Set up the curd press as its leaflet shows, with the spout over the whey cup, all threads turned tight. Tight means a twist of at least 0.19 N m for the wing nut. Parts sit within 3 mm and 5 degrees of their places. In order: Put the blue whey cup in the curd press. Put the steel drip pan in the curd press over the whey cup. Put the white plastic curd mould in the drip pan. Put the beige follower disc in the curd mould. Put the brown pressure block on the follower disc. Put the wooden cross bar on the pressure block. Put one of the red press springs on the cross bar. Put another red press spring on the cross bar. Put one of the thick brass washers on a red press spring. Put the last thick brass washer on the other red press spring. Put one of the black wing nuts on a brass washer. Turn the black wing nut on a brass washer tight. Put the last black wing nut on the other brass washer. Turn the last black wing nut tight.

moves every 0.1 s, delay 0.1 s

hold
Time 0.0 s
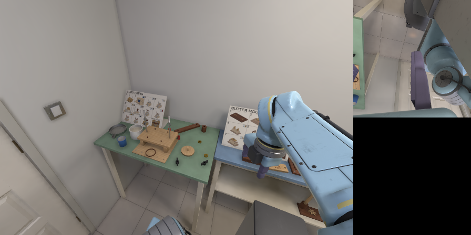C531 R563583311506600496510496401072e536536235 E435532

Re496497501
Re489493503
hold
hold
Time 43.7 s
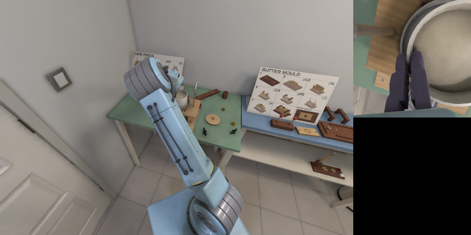C545 R495627426492587549599500517004e485543331 E477546

hold
R499501500
R501497500
R503491501
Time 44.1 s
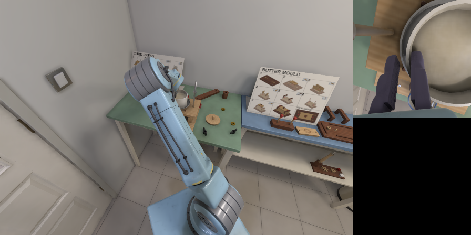C545 R495627426492587549599499517016e485543331 E477546

R504482501
R502473500
R509472492500501500500
R524479480500504500500
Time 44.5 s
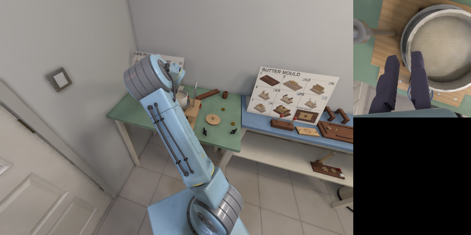C545 R498617424493587549599499516016e487539326 E477546

R536486472499506500500
R540489469499506499500
R542493471499505499500
R545498474500506500500
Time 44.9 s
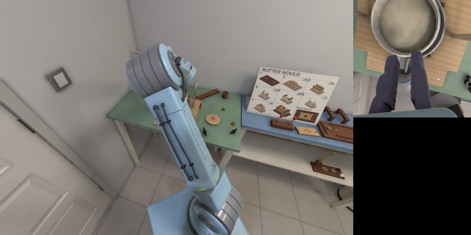C545 R515612412497587549600499508016e494529318 E477546

R547504479500506500500
R546510483500506500500
R546517488499506501500
R545523493499506501500
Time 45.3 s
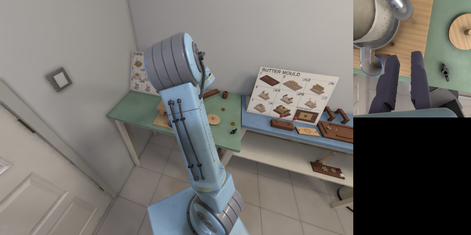C545 R533615405501587550600499500016e502526317 E477546

R543527498500506500500
R542529501500506500500
R541531503500505500500
R540533505501505500500
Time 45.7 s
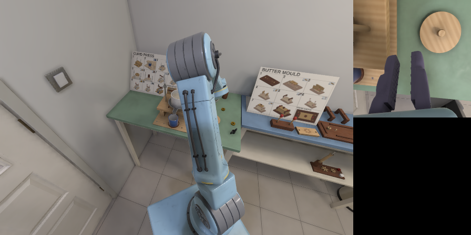C545 R552627404504587549600500491016e512528327 E477546

R538533506501506500500e518522534
R538533507500506500500
R529527506500504500500
R514513503
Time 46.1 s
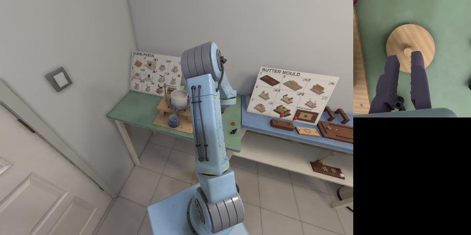C545 R568641407508587549598500483016e521537342 E477546

hold
hold
hold
R494507499500500500516
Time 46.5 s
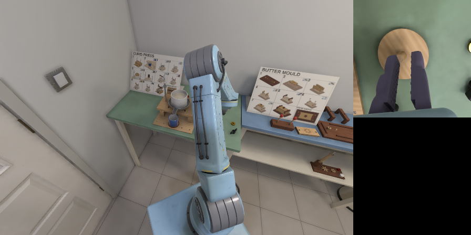C545 R570643408508587549598501482016e523540345 E477546

R490514499
R492518500
R496519500
R498520500
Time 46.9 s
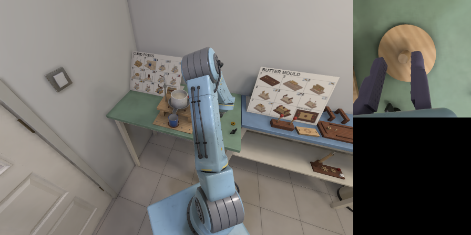C545 R567649407508587549598501482032e521542348 E477546

R499519500
R497514500
R494508501
hold
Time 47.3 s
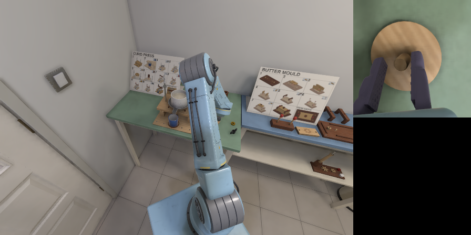C545 R566656407508587549598501482032e520548352 E477546

R498501500
hold
hold
R500500500500500500468
hold
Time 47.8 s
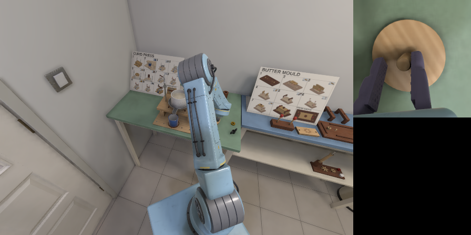C545 R565657408508587549598501482032e519549353 E477546

hold
hold
hold
hold
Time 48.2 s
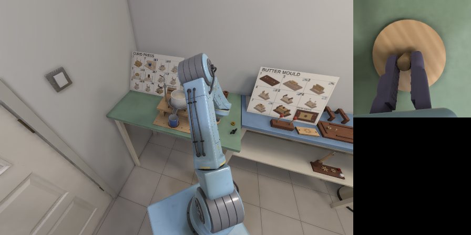C545 R565657408508587549598501482014e519549353 E477546

R500499500
R500495500
R500488500
R500479500
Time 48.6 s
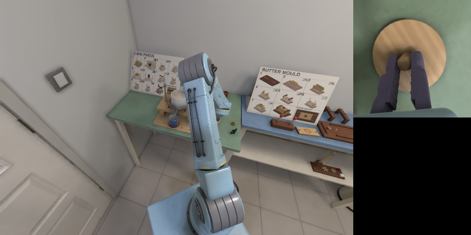C545 R565654408508587549598500482014e519547351 E477546

R500470500
R501475500
hold
R500499501
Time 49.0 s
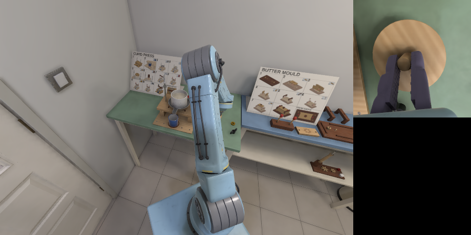C545 R565645408508587549598501482014e521540346 E477546

hold
R499499499
R494487495500499500500
R487468490500497500500
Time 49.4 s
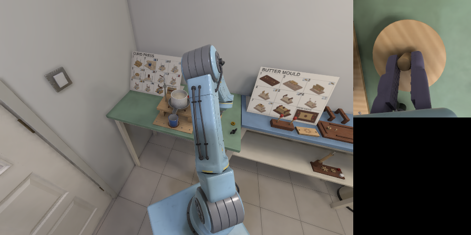C545 R564643407508587549599500483014e521538343 E477546

R477460486500496501500
R469464486500496501500e486475461
R461468488499496501500
R458470488499496501500
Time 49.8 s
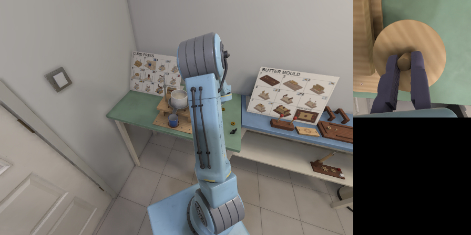C545 R554629402505587550599501488014e518529330 E477546

R457471489500496500500
R457472490500496500500
R455473493500496501500
R455475496500495501500
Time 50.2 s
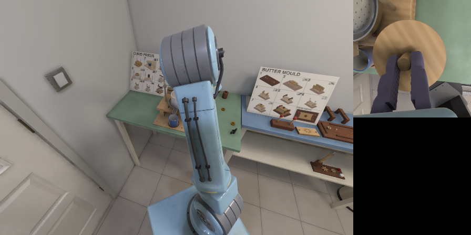C545 R532614397500587549600502495014e508521311 E477546

R455477505500494500500
R456481515500493500500
R464490529500493500500
R477500541501493499500
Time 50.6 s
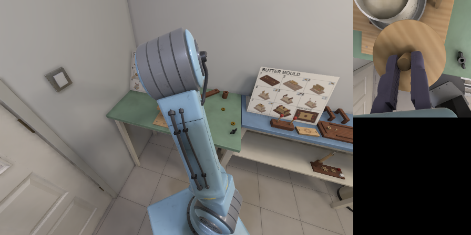C545 R514606403496587549600502505014e499523308 E477546

R487507549501493499500
R491511550501493500500
R495515541501495500500
R498519529501496500500
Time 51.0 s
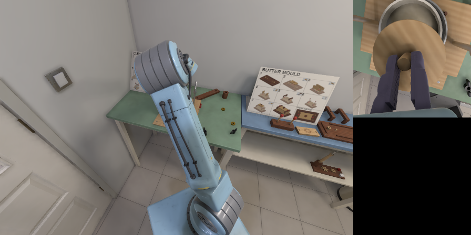C545 R509611423492587549599501514014e495533325 E477546

R499514516
R501506506
hold
hold
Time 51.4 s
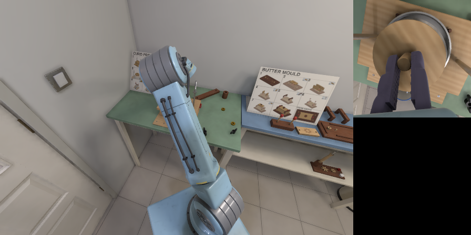C545 R509615427491587549599501516014e495536330 E477546

R500504500
R500508500
R500511500
R500511500
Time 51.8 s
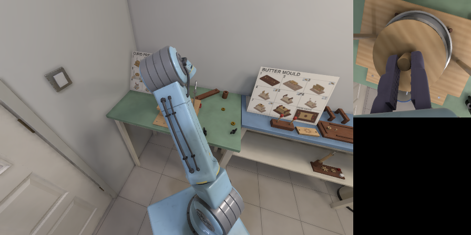C545 R509618427491586549599501516014e495537331 E477546

R500512500
R500513500
R501508500
R501502500
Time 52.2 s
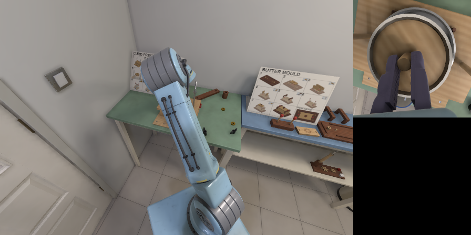C545 R509623427491586549599501516014e495538332 E477546

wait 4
R499501500
hold
hold
R500501500500500500523
hold
hold
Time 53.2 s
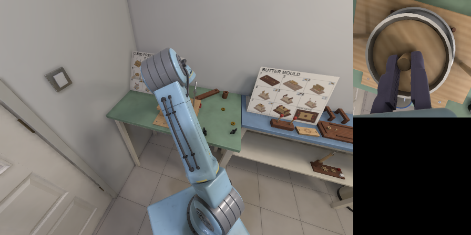C545 R509623427492587549599500516018e495538333 E477546

R500500500
hold
hold
R501497500
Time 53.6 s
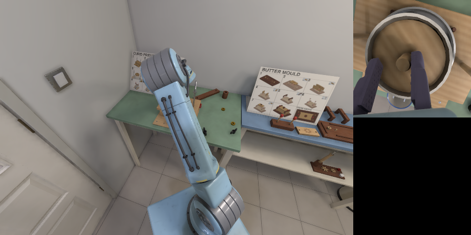C545 R509623427491587549599500516037e495538333 E477546

R503491501
R504482501
R503473501
R501463500500501500500
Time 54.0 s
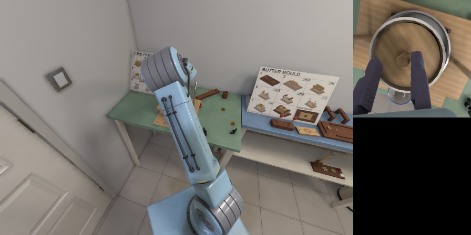C545 R510615427491586549599500516037e496536330 E477546

R502453501500504500500
R510450504500506500500
R521453508499508500500
R533469513499509499500
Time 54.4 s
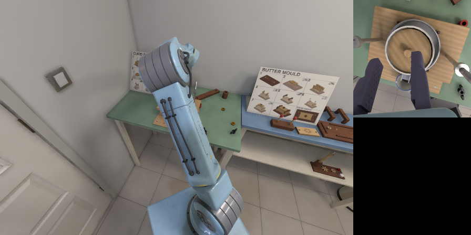C545 R513597428495586550600501510037e497533326 E477546

R543490518500509499500
R547509521501508500500
R548519520501507500500
R546525518501506499500
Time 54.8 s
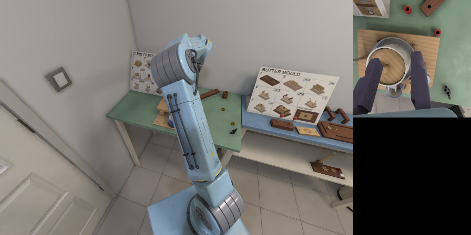C545 R532594436502587550600500497037e502536333 E477546

R544527518501506499500
R544527518500506500500
R545527518500505500500
R545528518501505500500
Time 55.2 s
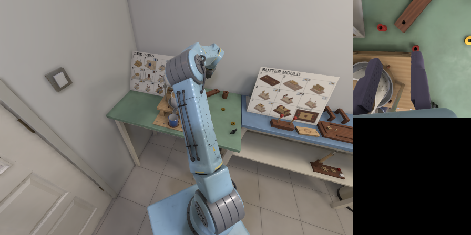C545 R554608445507587550599499487037e513546349 E477546

R545528518502505500500
R544527519501506500500
R545527519501506499500
R545527518501505499500
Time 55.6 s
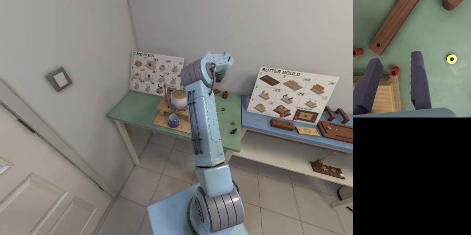C545 R571618452511586550598499479037e521555358 E477546

R545526517502505500500
R545527518502505500500
R544528519502505500500
R543527519501505500500
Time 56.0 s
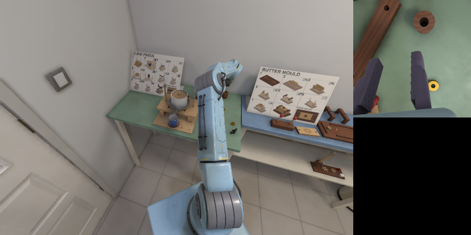C545 R591630460515585550596500472037e536569367 E477546

R544526519501505500500
R535521515502504499500
R517510507
R502500502501501500500
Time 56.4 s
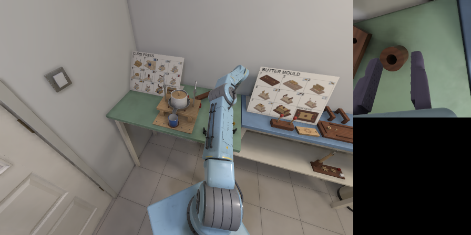C545 R608641467519584551594500465037e555589372 E477546

hold
hold
R494508501500500500518
R488515503
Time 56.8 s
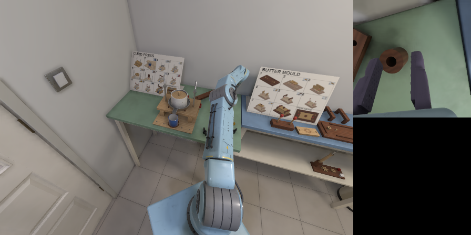C545 R607641467519584551594500465039e554589372 E477546

R489521503
R496521501
R499522500
R499522500
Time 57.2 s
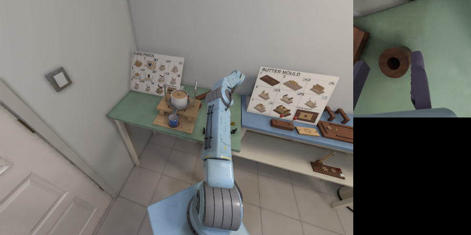C545 R604649468519584551594500465055e552592373 E477546

R496516501
R494509502
R495504502
hold
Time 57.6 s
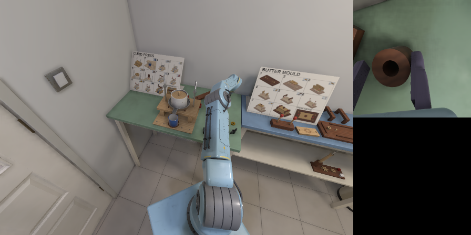C545 R602656468519584551594500465055e550596374 E477546

R501500500
hold
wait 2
R500500500500500500460
R500500500500500500460
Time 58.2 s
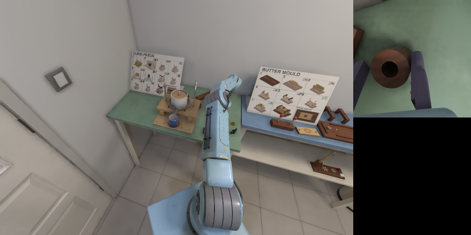C545 R602656468519584551594500465055e551596374 E477546

R500500500500500500460
R500500500500500500460
hold
hold
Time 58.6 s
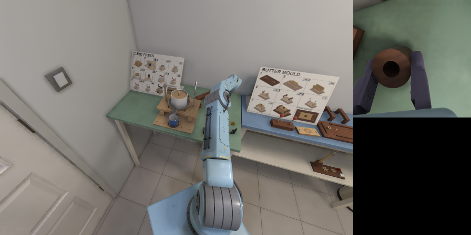C545 R602656468519584551594500465038e551596374 E477546

R500496500
R500490500
R500481500
R500471500
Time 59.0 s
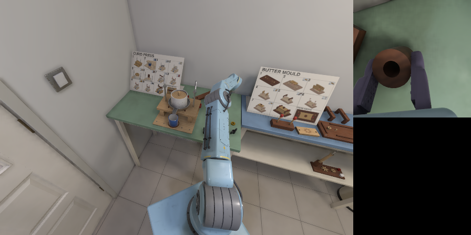C545 R602654468519584551594500465038e550595374 E477546

R500473500
R500486500
hold
hold
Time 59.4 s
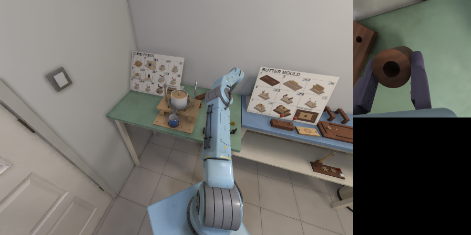C545 R602644468519584551594500465038e551590373 E477546

hold
R484487492500497499500
R469473484499494499500
R460465481499492499500
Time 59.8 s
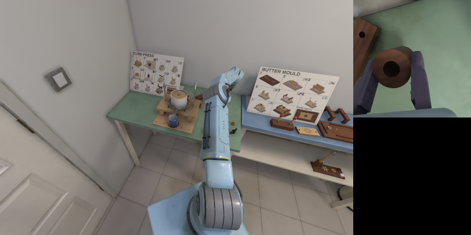C545 R597641466518584551595499468038e547587372 E477546

R464470482498493500500
R463470482498493500500
R462468481499492499500
R462468481499493499500
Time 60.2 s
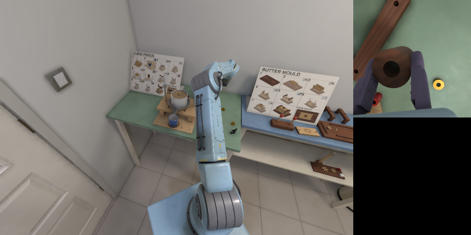C545 R580625457513584552598498480038e529564364 E477546

R462469482499493499500
R461469482499493500500
R462470483499494500500
R461471484499494500500
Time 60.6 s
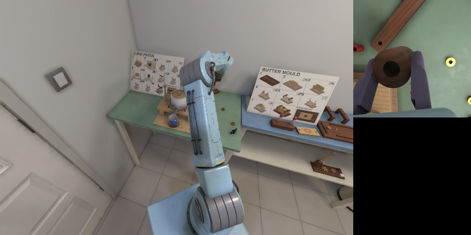C545 R563611449508585552599497490038e518550354 E477546

R459473484500495501500
R458475485500496502500
R456477486500497502500
R454481487500498502500
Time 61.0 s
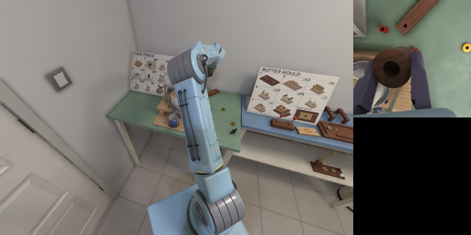C545 R545600443503585553600499496038e509541343 E477546

R453486486500498503500
R453496484500495502500
R455506481500493501500
R457515478501491500500
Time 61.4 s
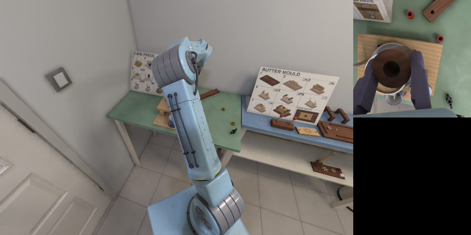C545 R527598437498585553600501502038e502537336 E477546

R463523478501489499500
R475526484501491499500
R484524490500495499500
R492515495500498500500
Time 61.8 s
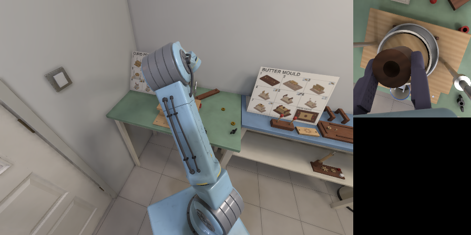C545 R512608428492584554599500516038e497534328 E477546

R498505498500499500500
R501500500
hold
hold
R500503500
